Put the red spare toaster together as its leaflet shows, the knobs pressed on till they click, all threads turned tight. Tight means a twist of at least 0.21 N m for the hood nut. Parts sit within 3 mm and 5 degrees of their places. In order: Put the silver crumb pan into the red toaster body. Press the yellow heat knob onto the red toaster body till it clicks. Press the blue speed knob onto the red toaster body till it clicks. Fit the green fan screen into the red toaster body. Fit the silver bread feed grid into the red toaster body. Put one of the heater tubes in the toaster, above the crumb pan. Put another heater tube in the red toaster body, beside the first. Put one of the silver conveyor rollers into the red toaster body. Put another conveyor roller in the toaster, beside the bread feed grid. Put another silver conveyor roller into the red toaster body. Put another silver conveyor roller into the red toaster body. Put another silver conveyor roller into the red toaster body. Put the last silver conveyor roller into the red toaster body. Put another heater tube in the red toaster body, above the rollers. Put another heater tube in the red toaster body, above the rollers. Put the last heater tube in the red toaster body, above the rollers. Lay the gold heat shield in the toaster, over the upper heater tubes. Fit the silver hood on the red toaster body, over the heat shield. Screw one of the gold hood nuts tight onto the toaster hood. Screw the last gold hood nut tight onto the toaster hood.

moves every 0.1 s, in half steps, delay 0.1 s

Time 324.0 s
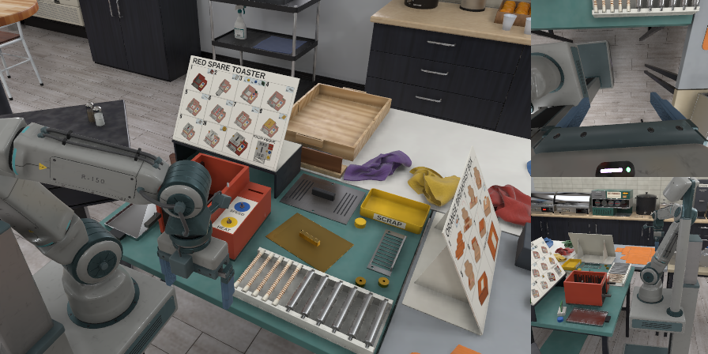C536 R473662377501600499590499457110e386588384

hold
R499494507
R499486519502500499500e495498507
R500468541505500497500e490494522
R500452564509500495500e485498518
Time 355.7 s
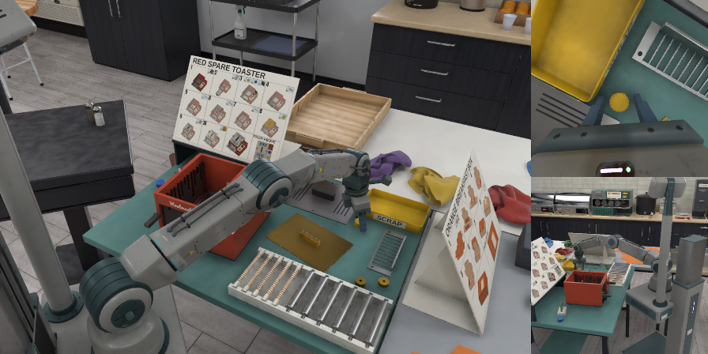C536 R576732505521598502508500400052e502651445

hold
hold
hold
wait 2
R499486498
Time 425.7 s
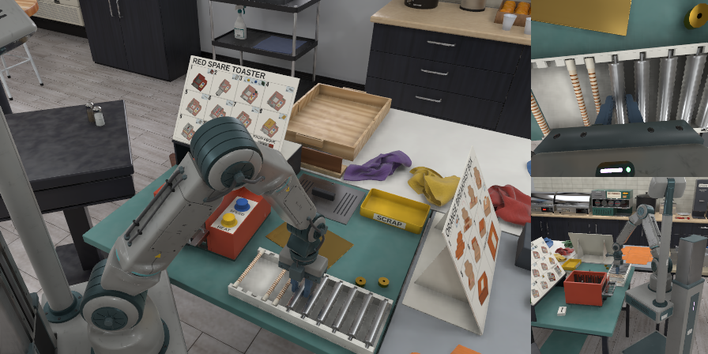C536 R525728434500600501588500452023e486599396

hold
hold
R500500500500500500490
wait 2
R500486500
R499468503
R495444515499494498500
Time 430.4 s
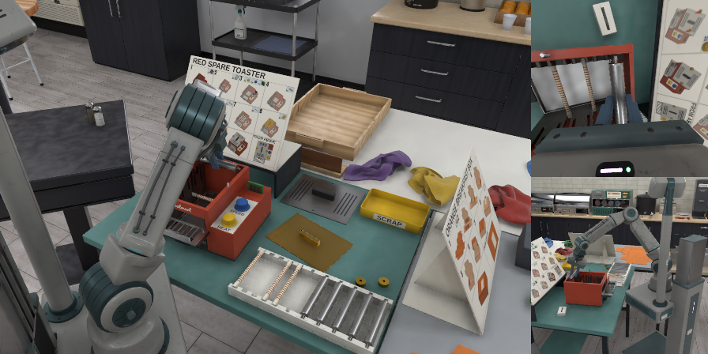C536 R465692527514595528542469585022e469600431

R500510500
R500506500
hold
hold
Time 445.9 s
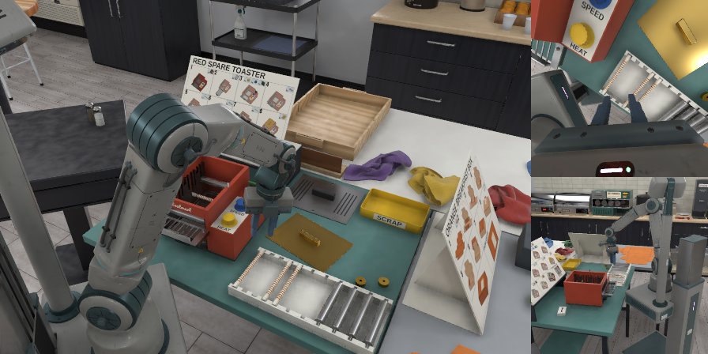C536 R504696448487599499598512513032e468589390

R585554451500540491500
R582554451500540491500
R584554450500540491500
R584556450500538491500
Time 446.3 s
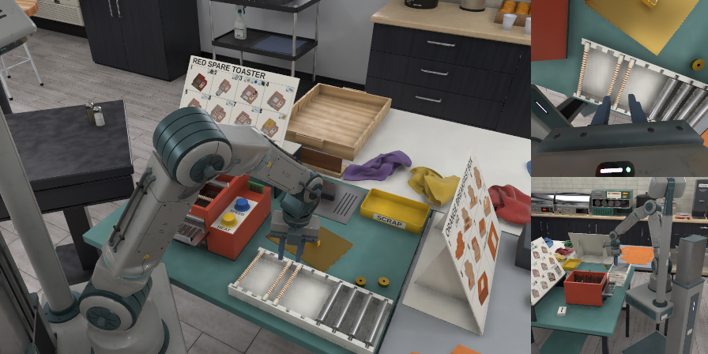C536 R521707437493600502599508485032e478594388

R582554451498538492500
R575548455498536492500
R565542461496530493500
R546530471497522495500
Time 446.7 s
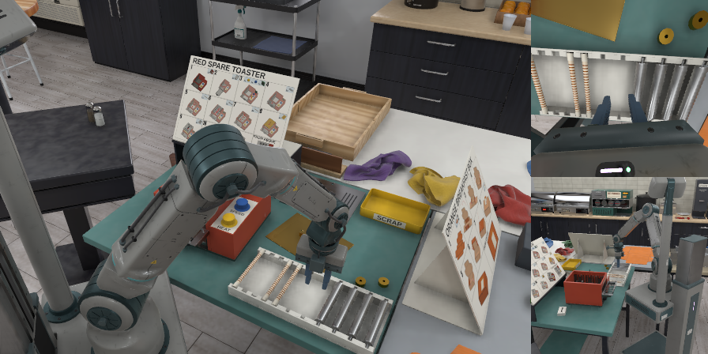C536 R538718428498600502592503460032e487600387

R531518482498514497500
R514508492
hold
hold
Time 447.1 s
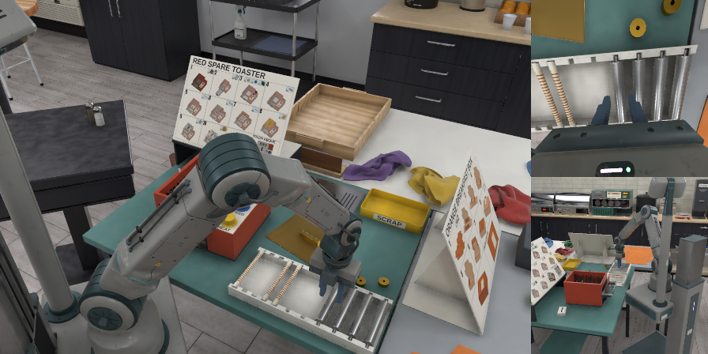C536 R543721424500600501588501452032e490602387

hold
hold
R500508500
R500518500
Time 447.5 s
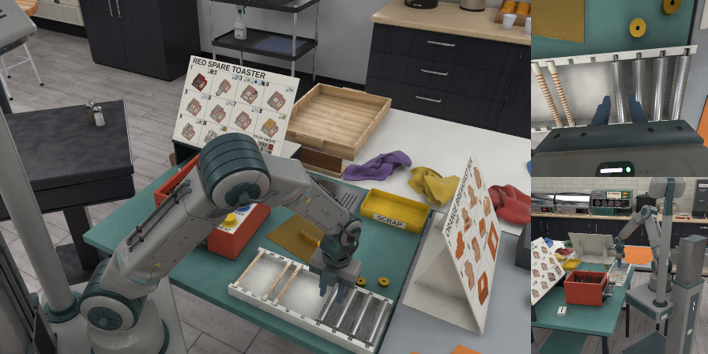C536 R543722424500600501588500452032e490602387

R500524500
R498526501
R498524501
R500522500
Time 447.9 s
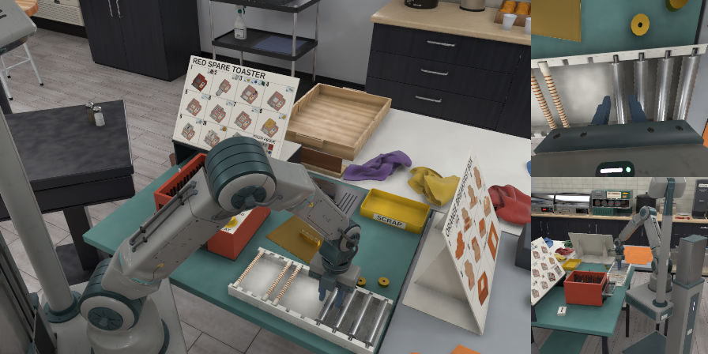C536 R543727424500600500588500452032e493604388

hold
R500506500
hold
R500500500500500500483
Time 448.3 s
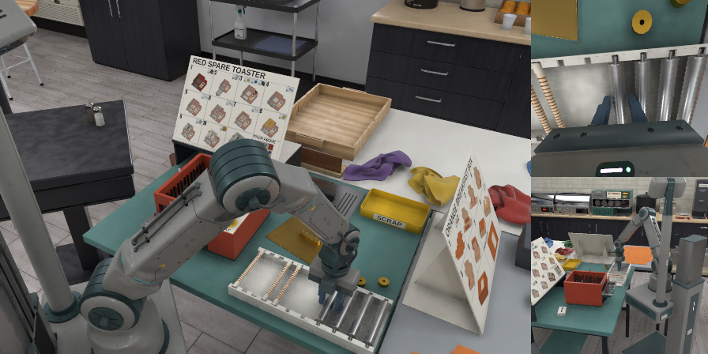C536 R543729424500600500588500452032e494605389

hold
hold
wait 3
R500484500e494494490
R498468501
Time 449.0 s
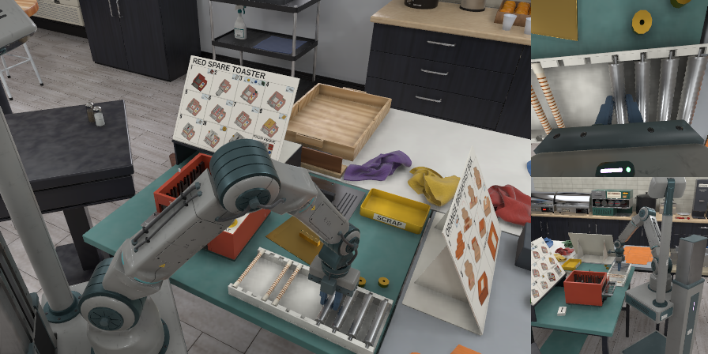C536 R543728424500600500588501452023e493605388

R490448510499496498500
R477438525499488498500
R459438549499476498500
R441448566499466498500
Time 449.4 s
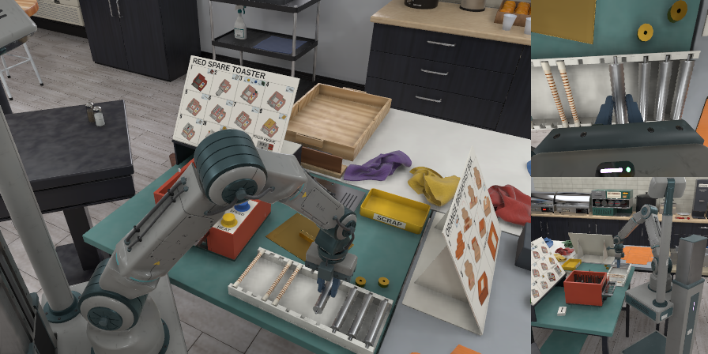C536 R539716429501600500591499460023e486599388

R433456577499462498500
R432456578499460498500
R433456577501460497500
R432456578501462497500
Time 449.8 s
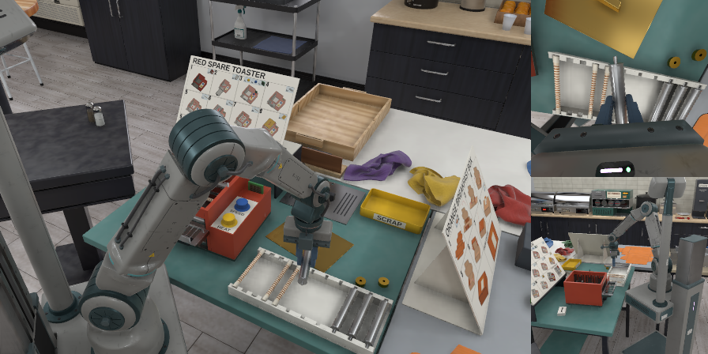C536 R525707445503600500599497486023e477593394

R432456578499462498500
R432456578499460498500
R433456577501460497500
R432454578501462497500
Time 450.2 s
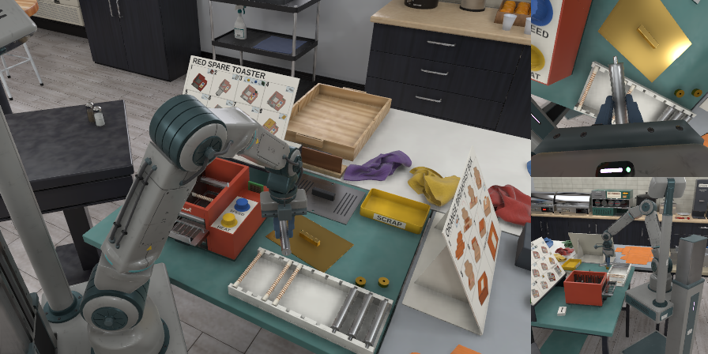C536 R511698461505600501599495514023e470590398

R433456580501462497500e484494516
R433456580501462497500
R433460580502462499500
R431462581502460499500
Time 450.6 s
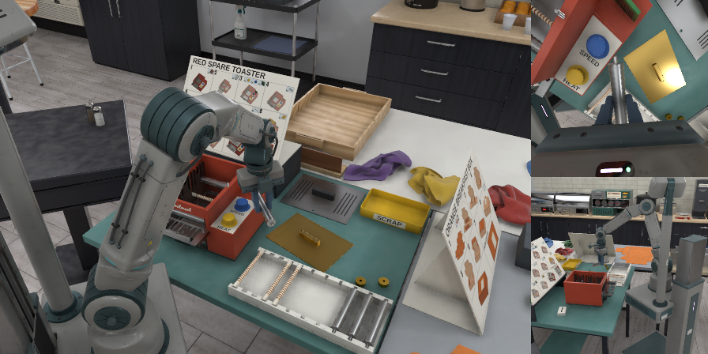C536 R497689478507600503591493540023e467589402

R430470584502460496500
R430474584502460496500
R427480586503460498500
R429486586502460499500
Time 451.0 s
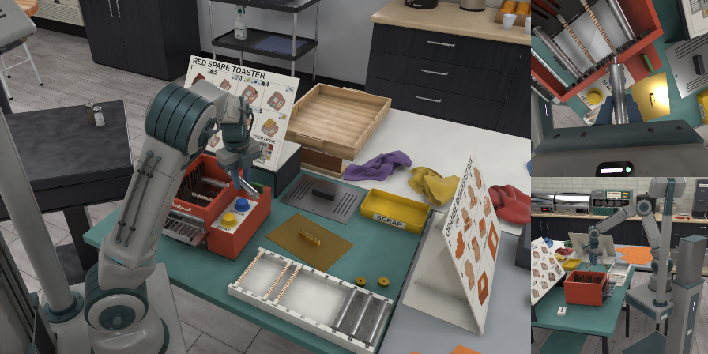C536 R483684495507600506576490564023e468591410

R428490587503462498500
R428494587503462498500
R433496580503464498500
R443502569502468499500
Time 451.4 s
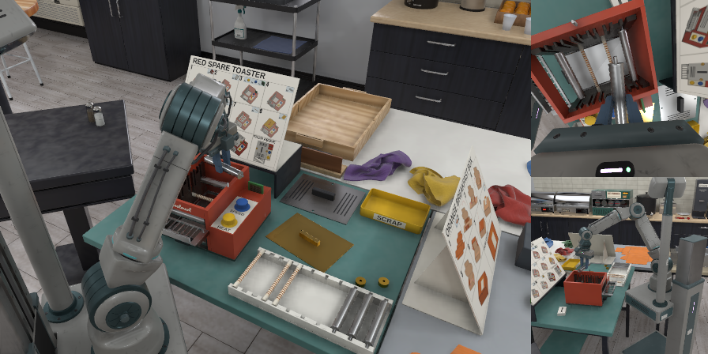C536 R468683512507599509557489582023e470597423

R455520551502474499500
R470540533502480499500
R486542515503488501500e516520521
R496532505
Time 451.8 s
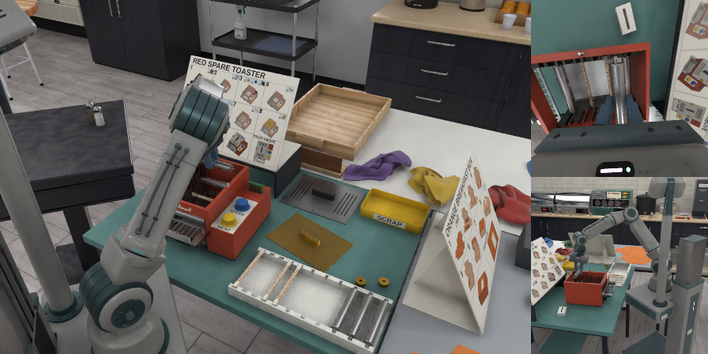C536 R461689520506599511544488589023e472602431

R501516497
hold
hold
hold
hold
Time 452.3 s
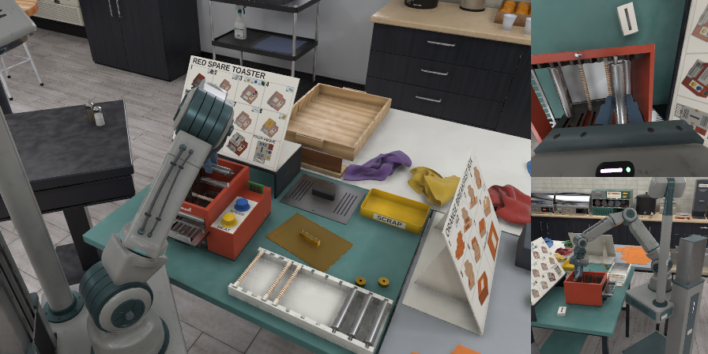C536 R461691520505599512544487589023e473602431

R500500500
R502502499
R502504499499498498500
R502506499
R500508500
R502510499
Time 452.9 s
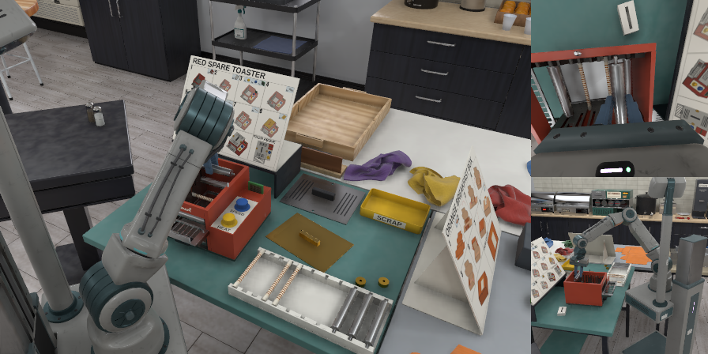C536 R461692520506599511543487589023e473603432

R502508499
R499504498
hold
R500500500
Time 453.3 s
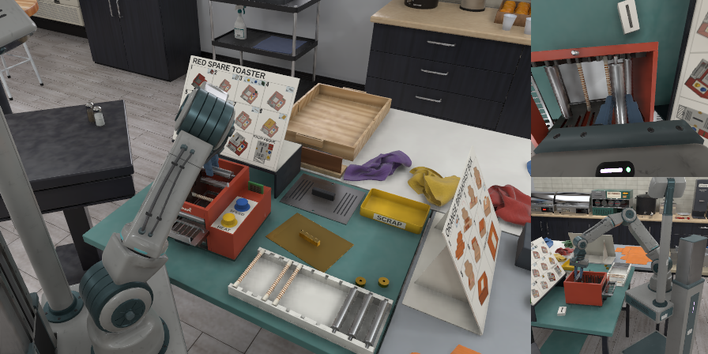C536 R462694520506599511543487589023e473603432

hold
hold
hold
R499512498
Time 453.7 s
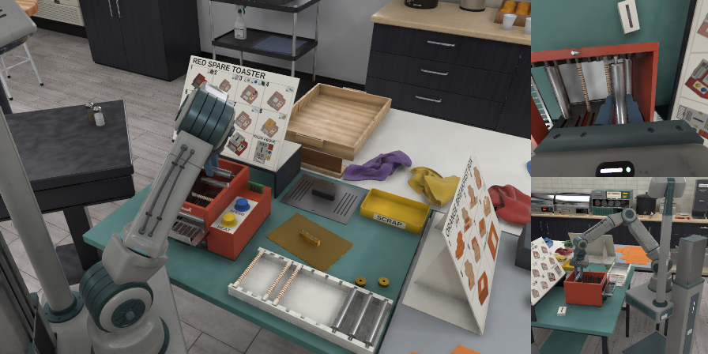C536 R462694520506599511543487589023e473603432

R499526498
R499540498
R500548500
R500558500
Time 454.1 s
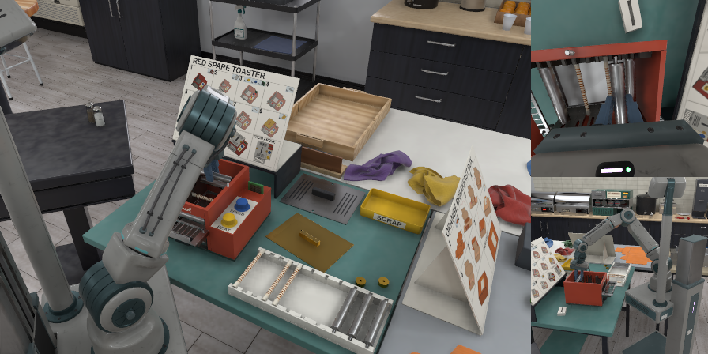C536 R461701520506599511543487589023e474605434

R500562500
R500548500
R500534500500502500510
R502516499502502499504
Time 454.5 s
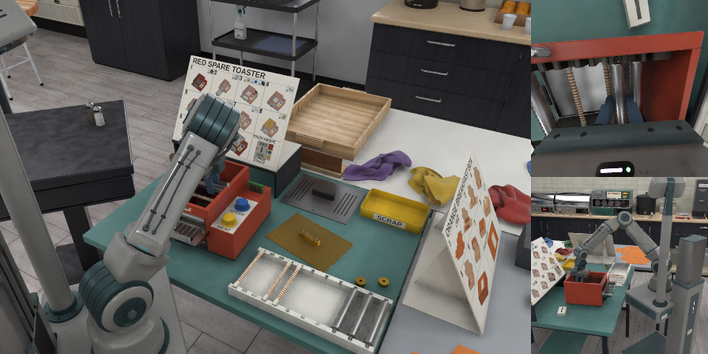C536 R461711519506599510543488589029e475609438

R503504505503500501500
hold
hold
hold
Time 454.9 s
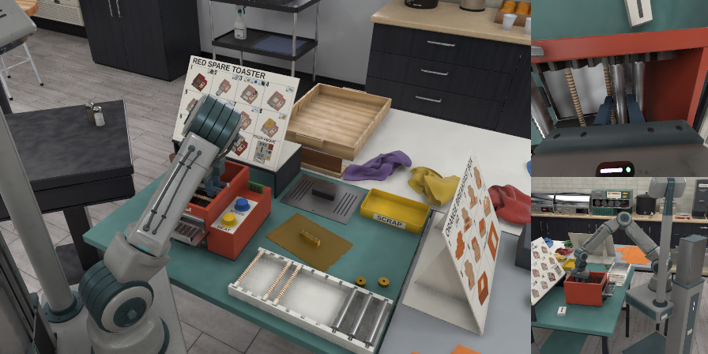C536 R461712520505599511543488589026e476609438

hold
hold
R500484500
R501466497
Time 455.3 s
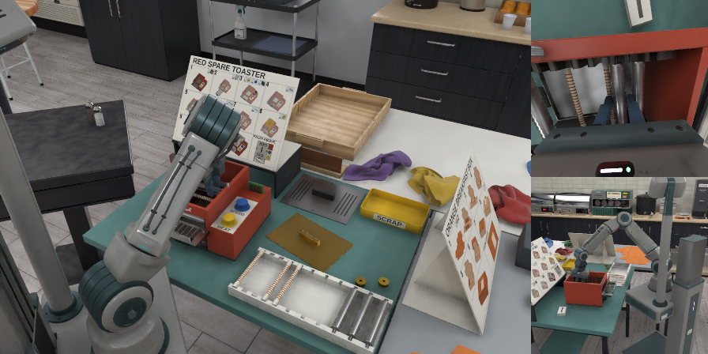C536 R461711519505599511543488589026e476609438

R501438497
R502414499
R503398498500502500500e486470464
R510396494500506500500e487470461
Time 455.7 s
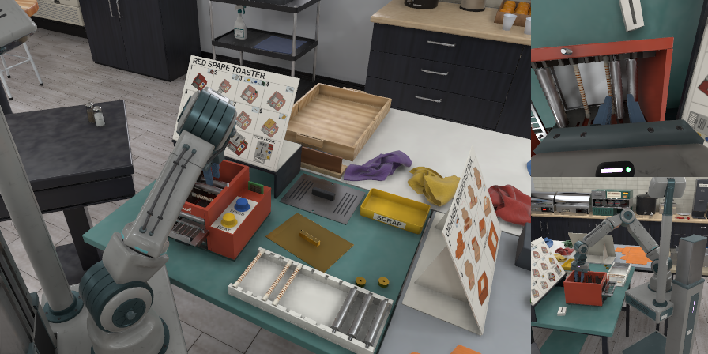C536 R462696519505599512544487589027e473603432

R529414479498516501500e490470458
R546436460498526501505e488468451
R558460437497532502500e489466440
R562474419497534502500e484464431
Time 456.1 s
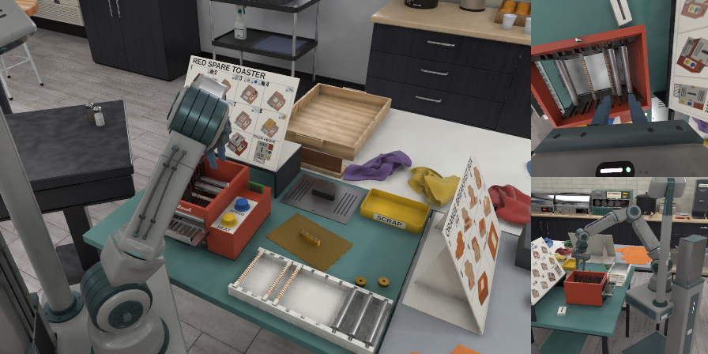C536 R470681512506599510557488581032e471596422

R563482409497536502500e479464427
R562488407498536501500e474466430
R564496410498536501500
R567506411497536502500
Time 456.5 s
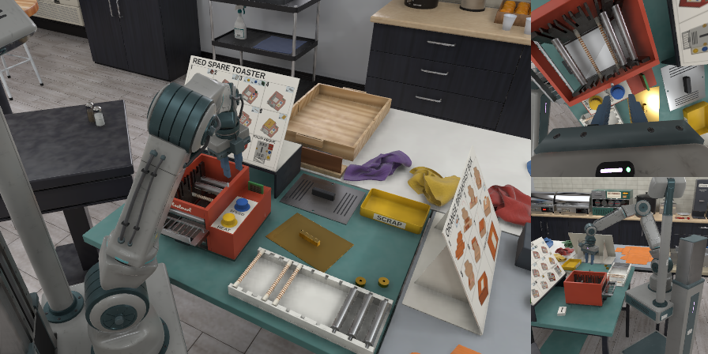C536 R483679493507599507576490564032e465589407

R571518415497536502500
R571526418498536504500
R570536421499536503500
R569542424499536503500
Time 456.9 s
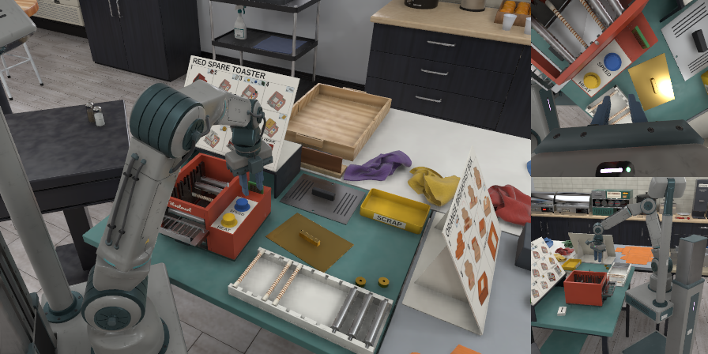C536 R497684476506600504590492543032e463587400

R569546426498534501500
R569546428498534501500
R569548428499534503500
R569546428499536503500
